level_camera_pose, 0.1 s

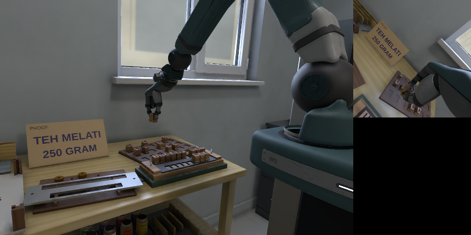R -78 168 847, 0 100 0, -67 0 75, 8, tips 15 31 124, 15 63 125, 7 45 63. Base. Camera 365, 1 20 98, 100 -5 0
R480542462500600500433500575008t500500500i500500500m500500500 B500500500

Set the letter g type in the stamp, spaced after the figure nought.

R487547458500600500435500576000t501508498i501492498
